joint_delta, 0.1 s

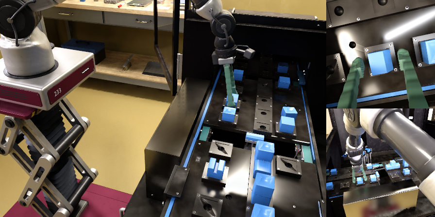R joints -27 56 -13 81 10 30 14, 686 199 204, 25 -1 -97, -1 -100 1, 63. Torso joints 331. Camera 714 -659 706, -26 79 -55, 95 31 0

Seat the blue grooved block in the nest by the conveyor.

R500481498504497514499500
